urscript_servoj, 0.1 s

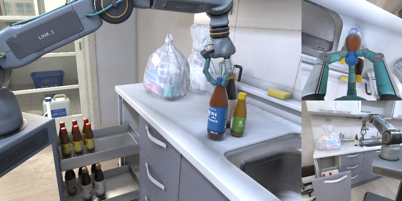R joints 57 58 36 -26 90 -119, 445 -599 1081, 10 -14 -99, 82 58 0, 24, tips 0 -19 146, 18 10 146, -18 10 146. Torso joints 579. Camera -356 -629 1285, 89 31 -34, 34 -94 1
servoj([1.0025, 1.0197, 0.6259, -0.4590, 1.5792, -2.0849])
rq_move(212)
set_thumb([0.000, -0.019, 0.146])
set_index([0.018, 0.010, 0.146])
set_middle([-0.018, 0.010, 0.146])
set_torso([0.579])

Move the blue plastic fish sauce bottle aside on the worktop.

servoj([1.0055, 0.9224, 0.8034, -0.4178, 1.4753, -2.0480])
rq_move(239)
set_thumb([0.000, 0.007, 0.131])
set_index([-0.014, -0.007, 0.123])
set_middle([0.013, -0.010, 0.122])
